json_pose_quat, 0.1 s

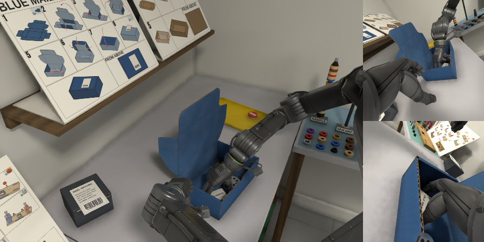R 455 -39 778, 0 0 -100, 78 63 0, 74, tips 12 -4 104, 20 83 105, 6 82 105, -8 34 52, -19 33 48. L 506 133 910, -11 -29 -95, -23 94 -26, 60, tips 13 -3 104, 18 -75 105, 3 -76 105, -11 -77 102, -23 -78 91. Base. Camera 359 652 1507, 25 -80 -54, -95 -30 0
{"right": {"position": [0.455, -0.039, 0.778], "rotation": [0.001, 0.432, 0.902, -0.001], "gripper": 0.074, "thumb": [0.012, -0.004, 0.104], "index": [0.020, 0.083, 0.105], "middle": [0.006, 0.082, 0.105], "ring": [-0.008, 0.034, 0.052], "little": [-0.019, 0.033, 0.048]}, "left": {"position": [0.506, 0.133, 0.910], "rotation": [0.072, 0.105, -0.982, 0.142], "gripper": 0.060, "thumb": [0.013, -0.003, 0.104], "index": [0.018, -0.075, 0.105], "middle": [0.003, -0.076, 0.105], "ring": [-0.011, -0.077, 0.102], "little": [-0.023, -0.078, 0.091]}, "base": [0.000, 0.000, 0.000]}

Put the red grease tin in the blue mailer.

{"right": {"position": [0.455, -0.039, 0.791], "index": [0.020, 0.082, 0.105], "ring": [-0.008, 0.034, 0.054], "little": [-0.018, 0.033, 0.048]}, "left": {"rotation": [0.071, 0.105, -0.982, 0.141], "thumb": [0.013, -0.003, 0.105], "index": [0.018, -0.076, 0.105], "middle": [0.003, -0.077, 0.105]}}
